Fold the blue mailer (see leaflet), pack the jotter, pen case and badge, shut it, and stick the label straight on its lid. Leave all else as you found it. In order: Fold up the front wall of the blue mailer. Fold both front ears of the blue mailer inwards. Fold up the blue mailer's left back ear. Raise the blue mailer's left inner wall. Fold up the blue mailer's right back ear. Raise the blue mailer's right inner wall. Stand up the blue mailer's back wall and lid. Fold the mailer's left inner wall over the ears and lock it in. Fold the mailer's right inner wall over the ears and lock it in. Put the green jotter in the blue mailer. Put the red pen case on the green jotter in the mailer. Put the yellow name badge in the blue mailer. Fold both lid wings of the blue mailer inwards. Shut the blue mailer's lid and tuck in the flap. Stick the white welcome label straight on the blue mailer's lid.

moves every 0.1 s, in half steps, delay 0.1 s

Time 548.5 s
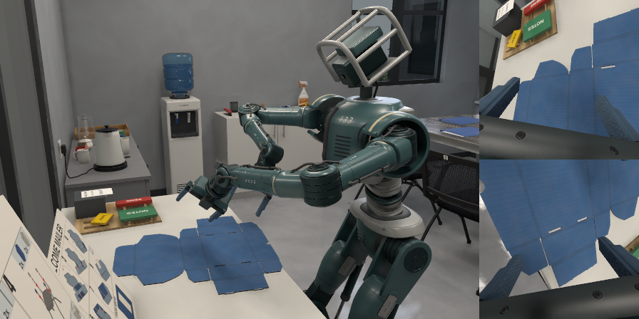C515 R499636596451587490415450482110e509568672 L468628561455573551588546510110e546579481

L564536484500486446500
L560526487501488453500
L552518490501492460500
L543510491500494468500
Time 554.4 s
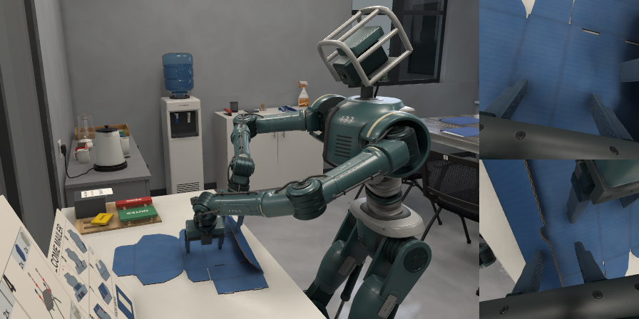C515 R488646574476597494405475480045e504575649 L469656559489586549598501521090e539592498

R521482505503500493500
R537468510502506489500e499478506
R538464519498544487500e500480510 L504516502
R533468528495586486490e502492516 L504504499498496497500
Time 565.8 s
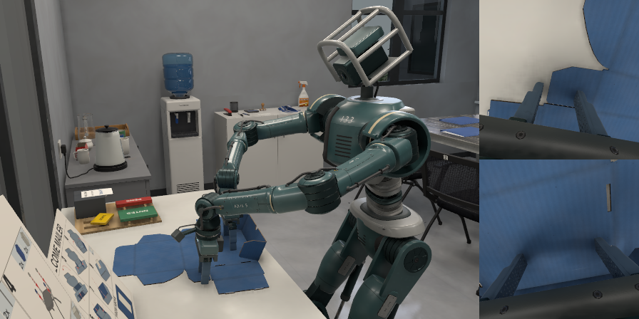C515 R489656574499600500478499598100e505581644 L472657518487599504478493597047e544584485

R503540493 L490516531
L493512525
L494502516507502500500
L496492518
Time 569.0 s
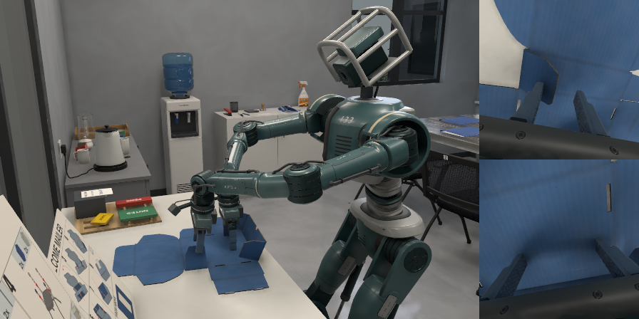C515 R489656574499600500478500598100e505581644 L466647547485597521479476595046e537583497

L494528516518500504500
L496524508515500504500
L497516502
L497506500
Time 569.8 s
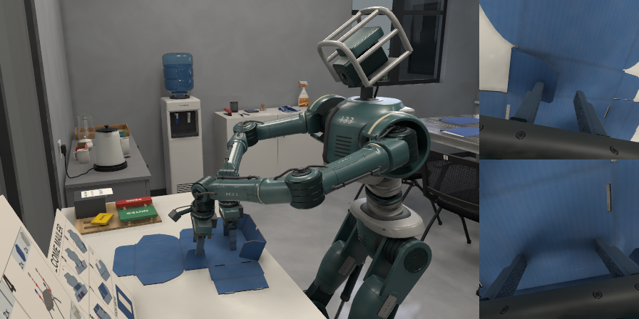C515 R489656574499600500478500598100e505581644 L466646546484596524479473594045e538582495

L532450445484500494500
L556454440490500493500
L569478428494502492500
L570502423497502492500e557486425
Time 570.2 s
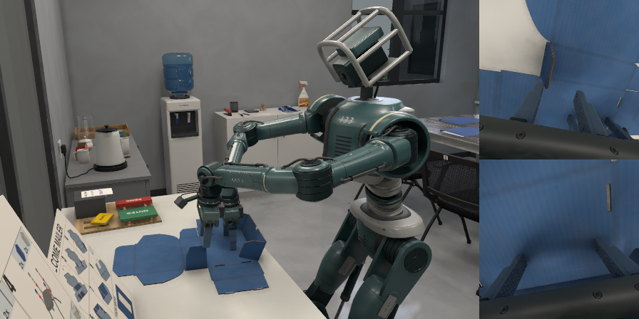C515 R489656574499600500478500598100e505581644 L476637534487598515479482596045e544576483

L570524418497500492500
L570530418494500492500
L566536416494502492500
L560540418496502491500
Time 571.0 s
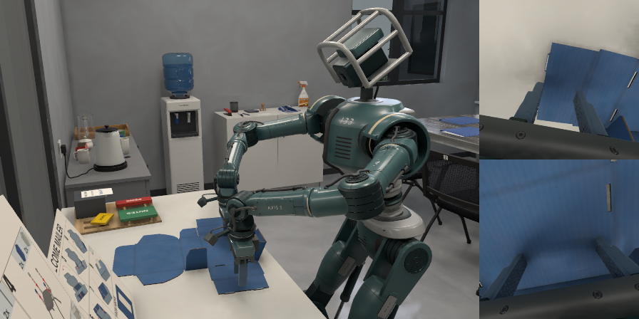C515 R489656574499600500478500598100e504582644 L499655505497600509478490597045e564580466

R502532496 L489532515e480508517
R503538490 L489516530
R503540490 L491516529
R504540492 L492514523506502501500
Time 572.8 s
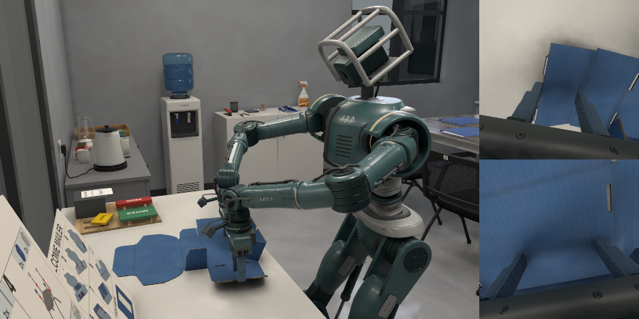C515 R488656573499600500478499598100e505581643 L498648509501600492478508597049e554576473

R504538495 L490494531482502496500
R502532499 L500526493524502503500e529508475
R501526504 L508556450563500512500
R501524504 L508566450558500513500
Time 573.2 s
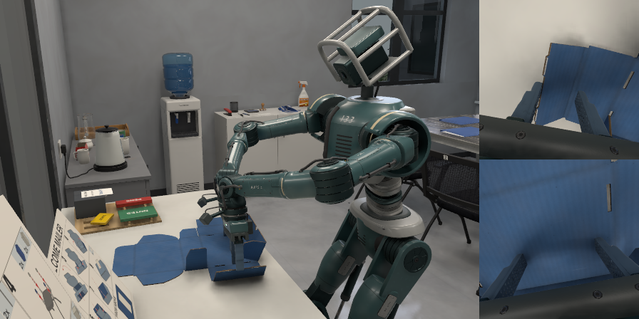C515 R488656573499600500478500598100e505581644 L498649509502600492479508597048e559577469

L501552477
L493528515
L491510529500500500500
L493494527508500501500
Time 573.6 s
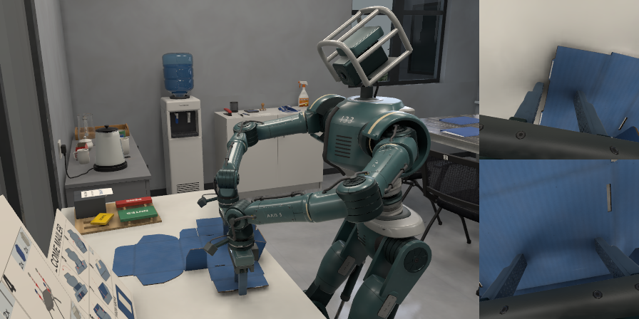C515 R488656573499600500478500598100e505581644 L498657506498600509479490597047e562581467

L494482519517500503500
L494468519521500505500
L493462525521500505500
L492460533508500501500
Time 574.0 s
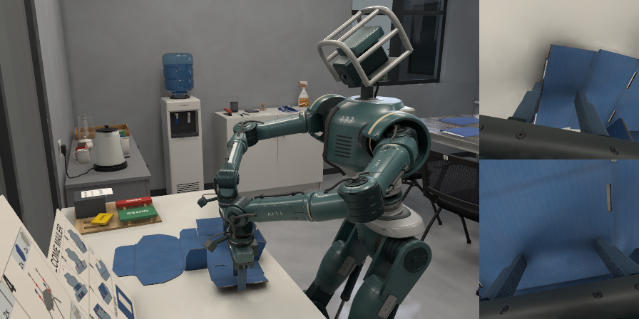C515 R488656573499600500478500598100e505581644 L498652508496598518478481596048e565580465

L490464541497502500500
L489472550489502498500e462480522
L487478554488500497500
L486486556488500497500
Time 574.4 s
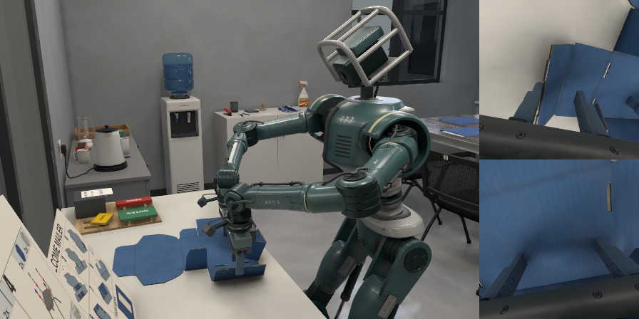C515 R488656573499600500478500598100e505581644 L496645516496599515479484596046e559577469

L488496555
L487504551500500500500
L488510548510500500500
L489516543517500503500
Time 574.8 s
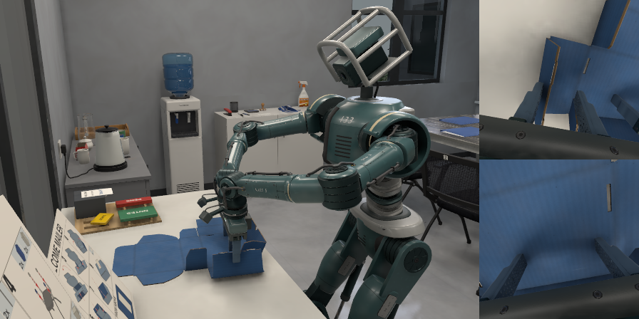C515 R488656573499600500478500598100e505581644 L494644527497599512479488597046e552578474

L491522539520500503500
L492528530520500503500
L493530525520500503500
L493528515518500504500
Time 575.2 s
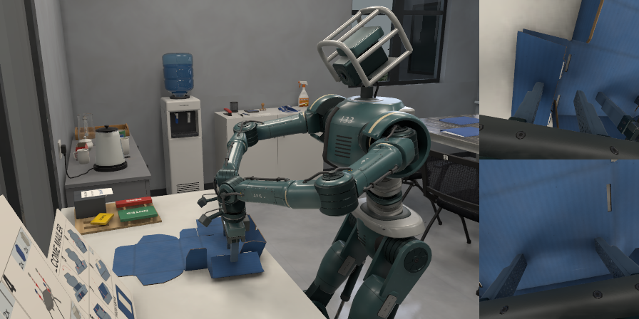C515 R488656573499600500478500598100e505581644 L492648534495597525479475595046e553583475

L494524509515500504500
L496516505
L498506501
L500492493496500498500e498484497
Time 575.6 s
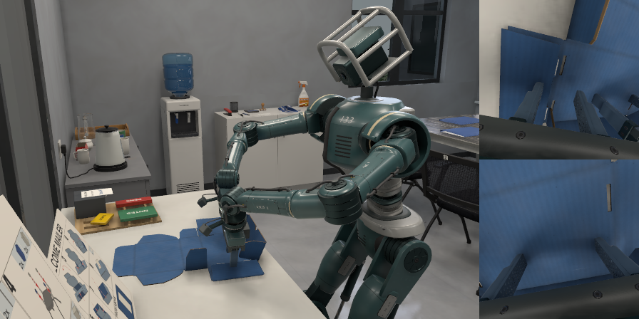C515 R488656573499600500478500598100e505581644 L492652535492594532480467592046e555585474

L503482480490500497494
L505480462479500495500
L507486448471500494481
L510496439467500492500
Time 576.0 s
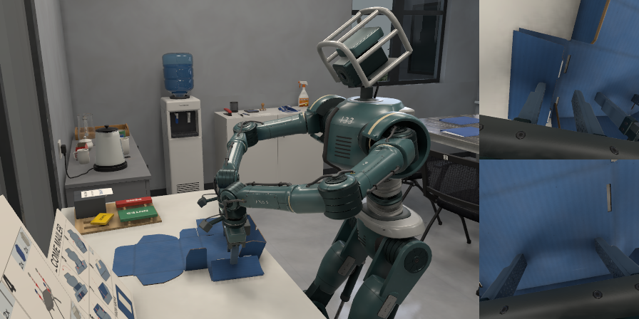C515 R488656573499600500478500598100e505582644 L493648530494597523479477595035e554580473

L512504435468500493478
L510510441477500495500
L507510458
L503512476496500498500
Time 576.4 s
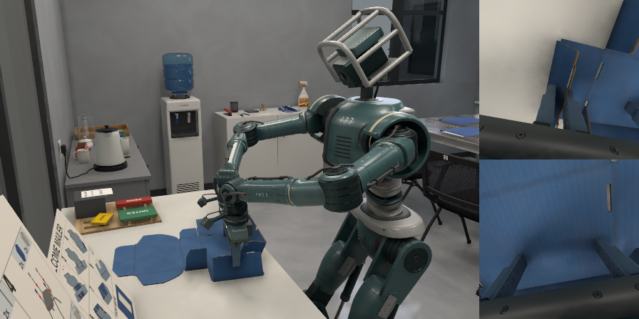C515 R488656573499600500478500598100e505582644 L496648518499600504479496598008e555578472

hold
hold
hold
hold
L498498501500500500492
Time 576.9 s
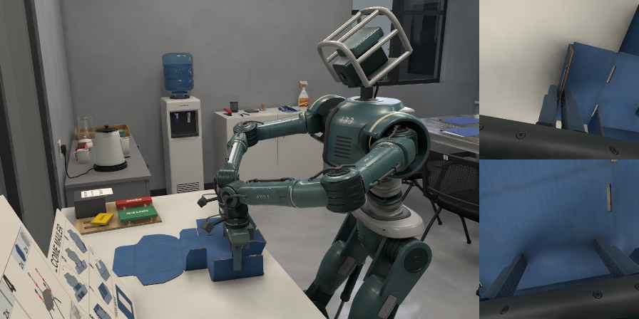C515 R488656573499600500478500598100e505582644 L496649516499600503479497598008e555578472

L498494501
L497482502497500500500
L496470508493500497500
L494458516488500497500e479468515
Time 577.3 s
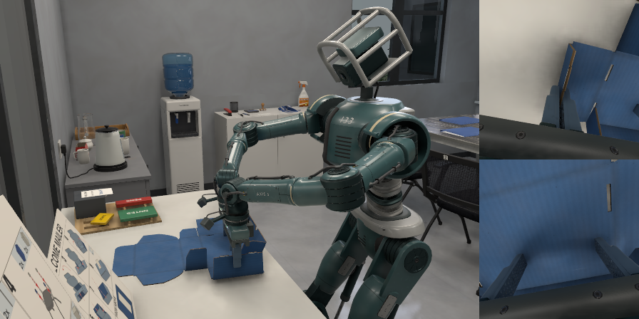C515 R488656573499600500478500598100e505582644 L496645517499600501479499598002e554576472

Re502506503 L491452526487500495500
L490450537485500496500
L488454545485500496500
L488466548485500496500
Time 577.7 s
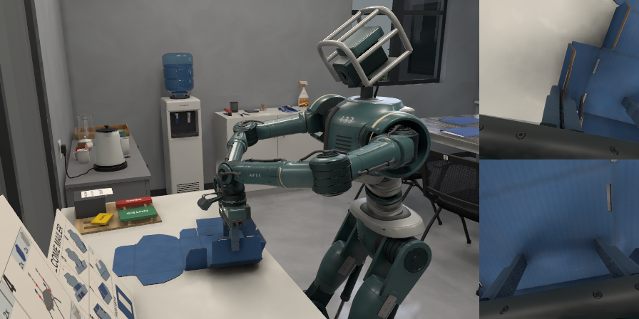C515 R488656573499600500479500598100e504581644 L495635524502599489478511597002e547569480

L488474548488500497500
L490484537492500499500
L492494523494500499500
L499506496494500499500
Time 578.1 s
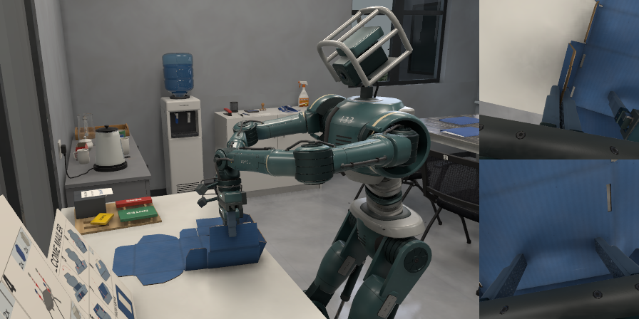C515 R488656573499600500479500598100e504581644 L493631531504598481479520596002e541566488

L504516475493500497500
L507528461490500497500
L505536462488500497500
L505540469486500498500
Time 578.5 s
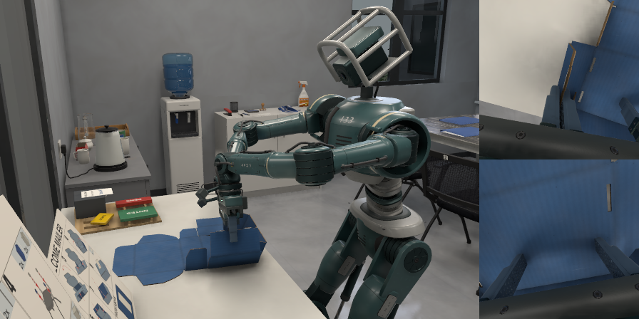C515 R488656573499600500479500598100e504581644 L494636524506596473479528594002e541568486

R501522504 L501536477488500497514
R501512504 L500518490
R497502502 L497492500500500500528
R479490491 L496450508510500503500
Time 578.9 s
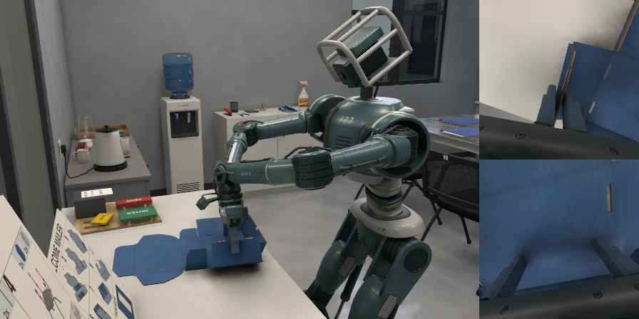C515 R488656573500600500478500598100e504581644 L495639522507595469480532593020e541569487

R453476482498498501460 L496420518515500504500
R429460497495500503460 L492434537517500503500
R412456528490500507460 L490470559514500502540
R406460565489502508460e499474560 L489498591514500502540e469502542
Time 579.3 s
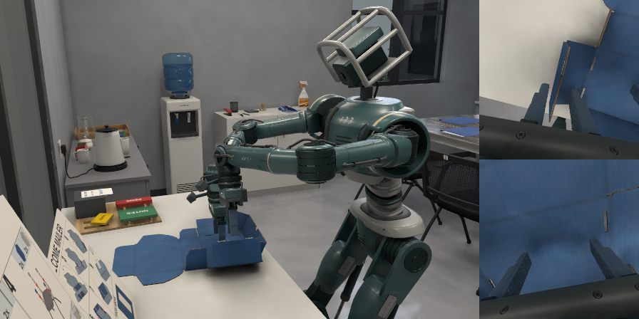C515 R475649574498600497478502598077e504579643 L493627529504598479479522595039e541565487

R414470589489502508468 L491512612514500502540e466506556
R423498602490502507500 L499536612515500504540
R429526600491500509500 L504564598517500503540
R445538581 L503594566518500504534
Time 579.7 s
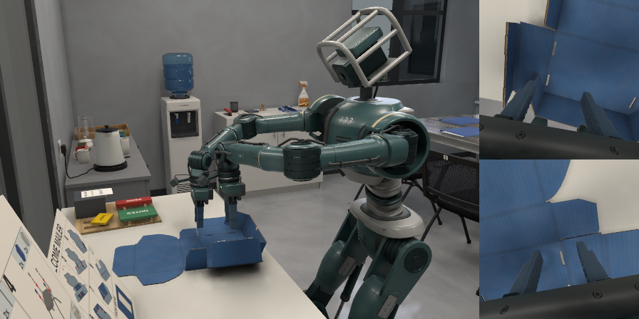C515 R459648593492599490479508597045e506578659 L492634551502599489479511597075e535570497

R463528556 L503608535518500504500
R483514527 L503596510514500502500
R494506509 L501572502510500503500
L498550501
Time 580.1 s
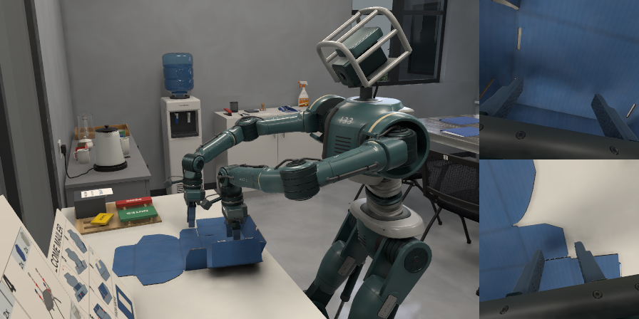C515 R454651601491599489478509597045e507580662 L493653556500600499479501598100e536582498

L500542500503500500500e502516503
L500534500
L500526500
L500528500
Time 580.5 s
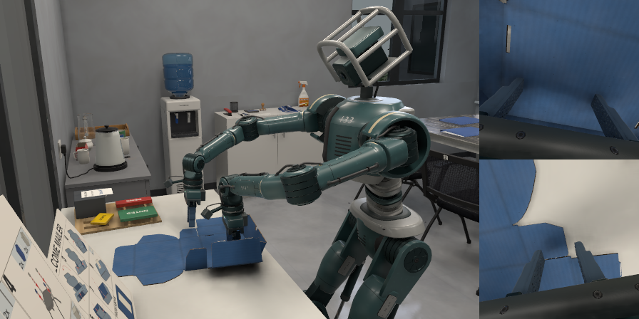C515 R454651601491599489478509597045e507580661 L493657556500600500479500598100e536583499

hold
hold
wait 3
R494502499
R493504500
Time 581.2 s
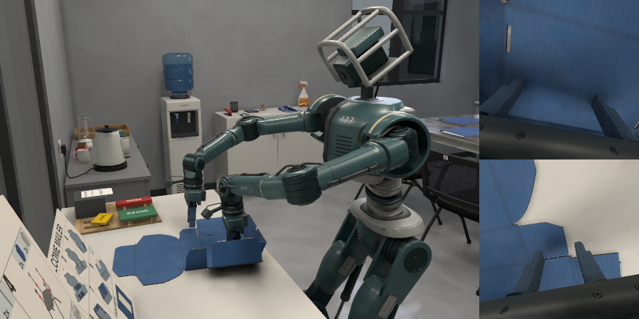C515 R454651601491599489478508597045e507580661 L493657556500600500479500598100e536583499

hold
hold
hold
R495514496
R495526493
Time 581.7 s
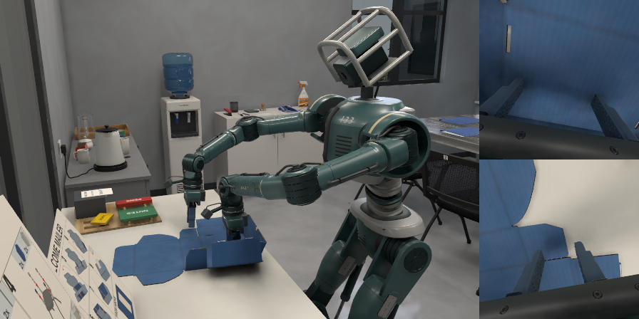C515 R454652601491599489478509597045e507580661 L493657556500600500479500598100e536583499

R495534493
R497532492
R500522480 L500534503
R504518468e495502476 L499540506
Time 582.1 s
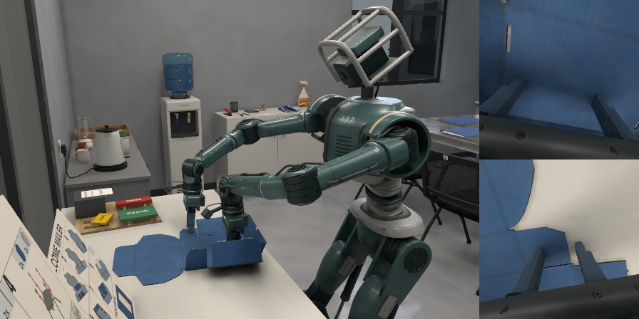C515 R453656600490599491479507597048e506582658 L493657556499600499479500598100e536584499

R504516465 L497542507
R505512472
R501504484
R503494483
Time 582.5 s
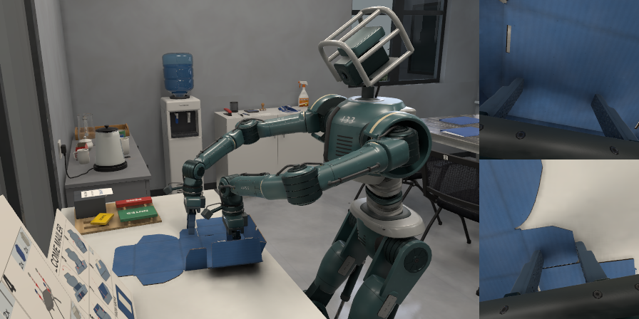C515 R454656597490599492479506598048e506582656 L493657556500600500479500598100e536584499

R503484480496498498500
R502476479
R503476476502498499500
R503478473504500499506
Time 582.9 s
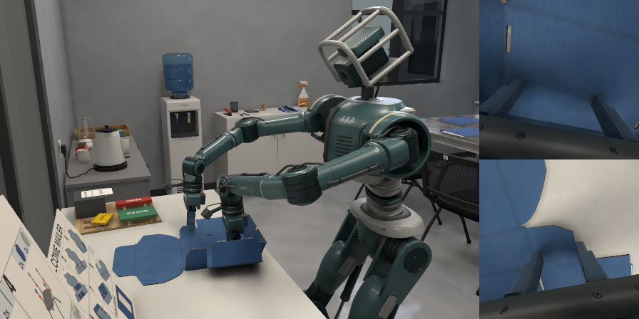C515 R454651596490599494479504598048e505579655 L493657556500600500479500598100e536584499

R503482470507500500500
R504490475503498500500
R497512502488498497500 L500536503
R491534529474500494500 L500530500
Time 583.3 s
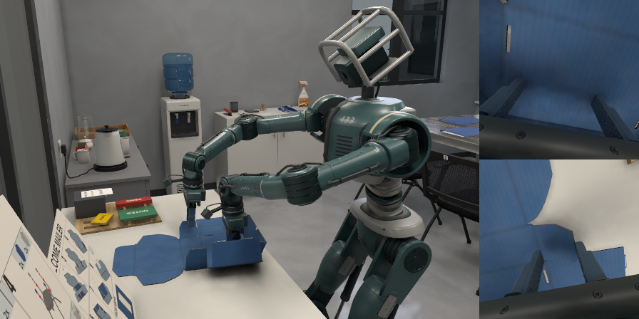C515 R454649596490599494478503598045e505577654 L493657556500600500479500598100e536584499

R490550531478500493500 L500528500
R494546516490500497500
R501530487
R503512470e495498479
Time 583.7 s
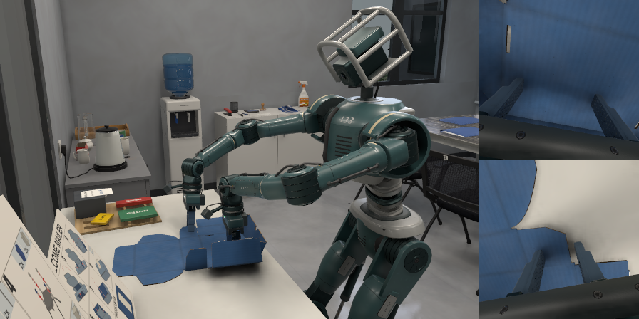C515 R453656599492599488479510597046e507583659 L493657556500600500479500598100e536584499

R503498470493500497500
R502484479485500496500
R500468480477498495500
R504462475479498495500 L500528500
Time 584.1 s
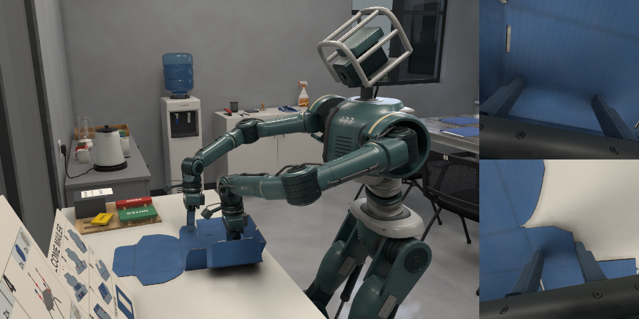C515 R454652596493598480479518596046e507582661 L493657556500600500478500598100e536584499

R506462467492500499500
R507466458504500499500
R512474447510498500500
R510482446511498502500
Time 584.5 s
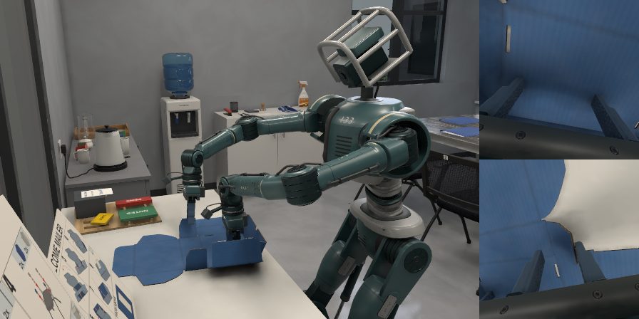C515 R456645589493598481479518596045e505578657 L493657556500600500478500598100e536584499

R510488446512500503500
R509496447508500501500
R507506448500500500500
R506512454490500497500e499506474
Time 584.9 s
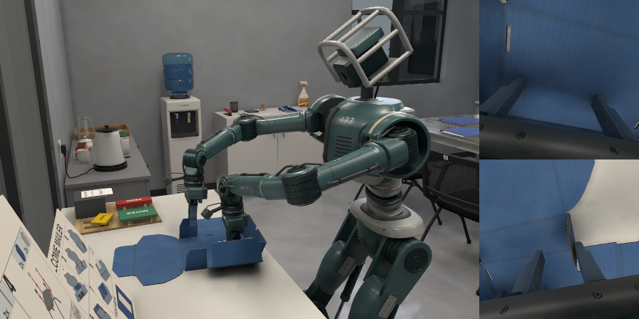C515 R458643577492599485478513597045e504577647 L492657556500600500478500598100e536584499

R505518459485500496500
R506524464482500496500
R505528469481500494500
R503530476481500494500
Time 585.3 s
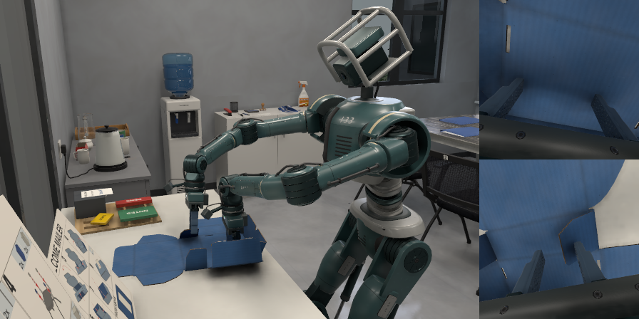C515 R460647571495597474479524595045e505581645 L492657556500600500478500598100e536584499

R500528486482500496500
R499524491486502498500
R498516497492502499500
R497506500
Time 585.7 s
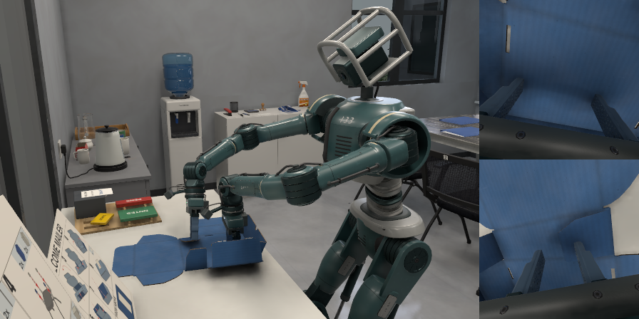C515 R460651568496594465480534592044e506586647 L492657556500600500478500598100e536584499

R496488505504500499500
R495472511511498502500
R490460527518498504500
R490454544521500505500
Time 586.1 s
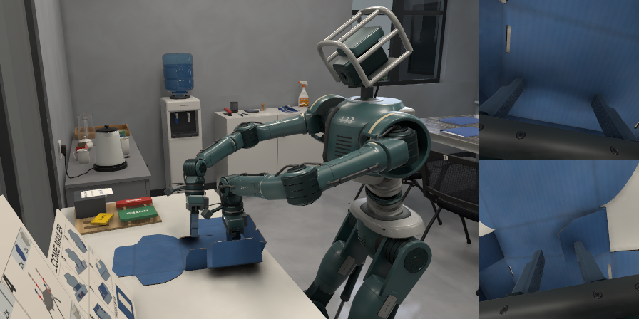C515 R459644572495596473479525594044e505582647 L492657556500600500478500598100e536584499

R507450564517500500500e497456541
R524452579512500496500e504458568
R532476593509500496500e513474584
R531506598507498495500e522490590
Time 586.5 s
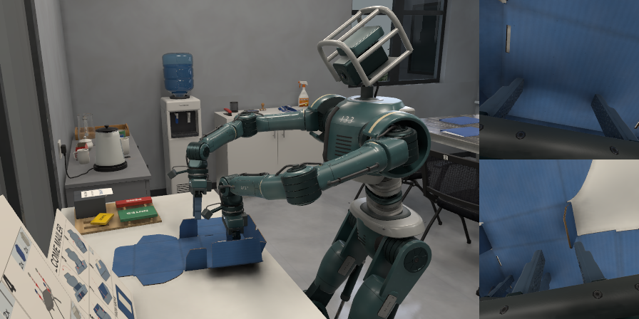C515 R464636587495598481479518596044e506574660 L492657556500600500478500598100e536583499

R529524602507498495500
R526530602507500495500
R524536603508500494500
R520542601508498494500
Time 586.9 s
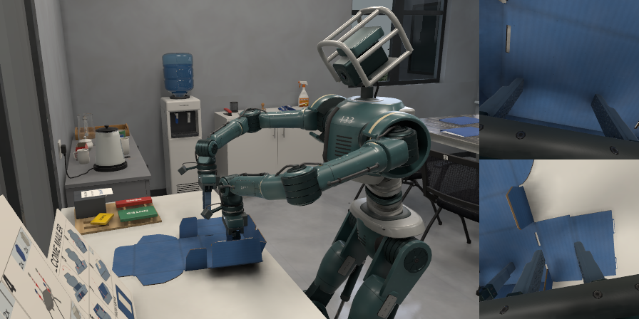C515 R470641608498599485479514597044e512574677 L492657556500600500478500598100e536584499

R511556588508498494500
R503570569507500495500e520518528
R499570540507500495500e505518504
R495556511e493514487 L500528500
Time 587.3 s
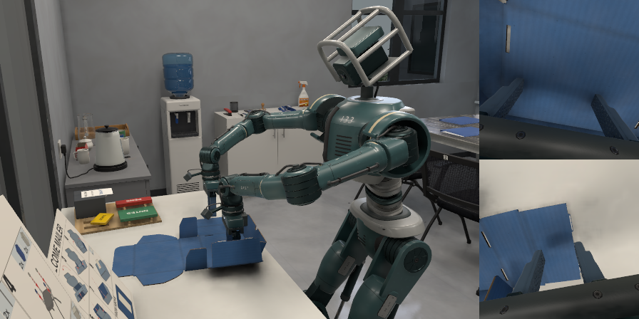C515 R472654623501600490479510597044e516578684 L492657556500600500478500598100e536583499

R497532482e488510479 L499534506
R501514470e488506479 L497540510
R502514469499498498500e492512481 L498542511
Re495508489
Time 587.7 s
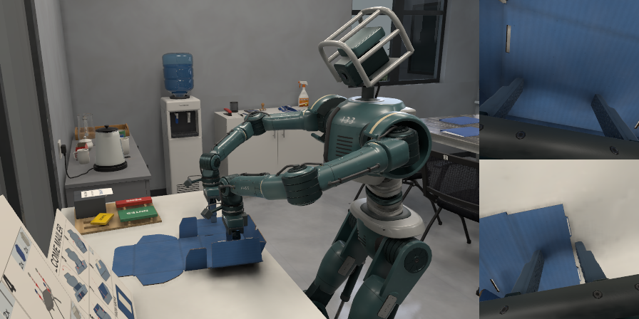C515 R472656620501600494479506598047e514579680 L492657556500600499478500598100e536584499

hold
hold
R500510483
R500508483
R500498483
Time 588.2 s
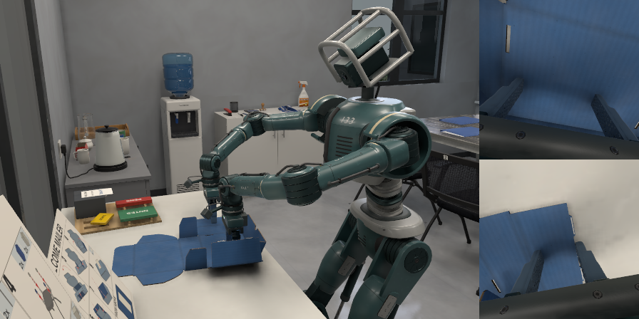C515 R472656620501600494479506598047e514579680 L492657556500600499478500598100e536584499

R500488483493498497507
R500478480497498500500
R499474478503500500500
R501476474506500501500
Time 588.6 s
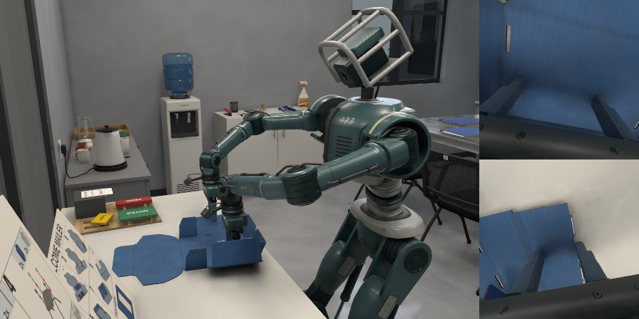C515 R472652620500600497479502598047e514577680 L492657556500600499478500598100e536584499

R502476472508498501500
R502478469514498502500
R503480466520498503500
R505484462525498504500
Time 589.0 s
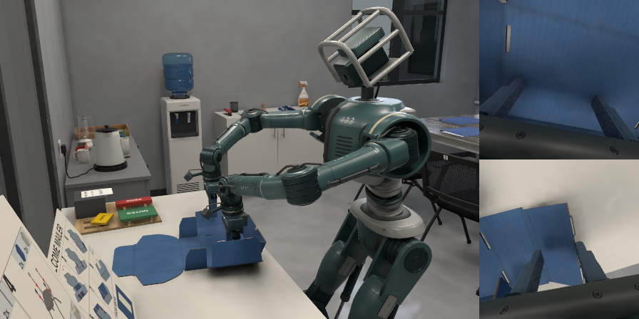C515 R473647617497599510479490597048e510574674 L492657556500600499478500598100e536584499

R502494469520498503500
R494526509478498493500 L500536503
R484554550438498485500 L502530499
R484566550443500489500 L502528496
